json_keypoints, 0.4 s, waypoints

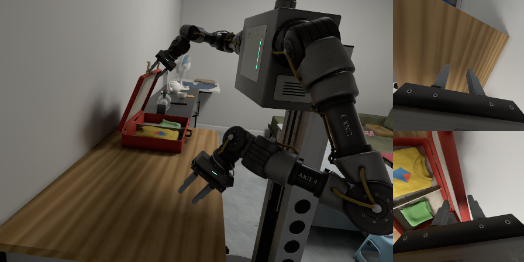R 484 -552 350, 63 -9 -77, 76 -11 64, 43. L 321 251 119, 57 -9 -82, 81 -13 57, 40. Base. Camera 398 898 520, -11 -94 -31, -99 9 10
{"right": {"points": [407.9, -540.8, 442.9, 459.8, -548.1, 330.4, 507.7, -555.0, 370.6]}, "left": {"points": [253.2, 260.9, 217.6, 345.4, 246.8, 136.5, 297.0, 254.3, 102.1]}, "base": [0.0, 0.0, 0.000]}

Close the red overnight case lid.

{"right": {"points": [366.4, -534.8, 424.0, 418.3, -542.4, 311.5, 466.2, -549.5, 351.7]}, "left": {"points": [254.6, 260.8, 218.1, 346.4, 247.0, 136.3, 297.6, 254.0, 102.3]}, "base": [0.1, 0.0, 0.001]}
